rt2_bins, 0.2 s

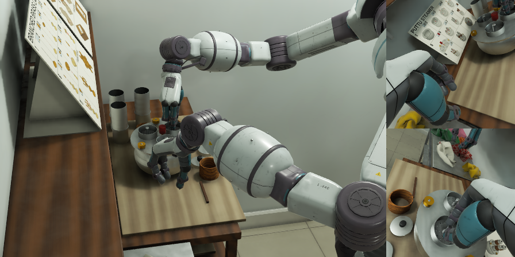R 713 -74 163, 0 1 -100, 12 99 1, 0, tips 21 43 153, 24 70 156, 9 55 81. L 660 304 205, 0 0 -100, -87 49 0, 33, tips 22 -31 153, 34 -84 155, 9 -84 154. Base. Camera 452 1608 1174, 10 -85 -52, -99 -12 1

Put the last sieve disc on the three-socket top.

0 128 128 128 128 128 128 253 128 126 128 128 131 128 128 128 128 128 128 128 128 128 128 185 128 128 128 128 128 128 128 128 128 128 128 128
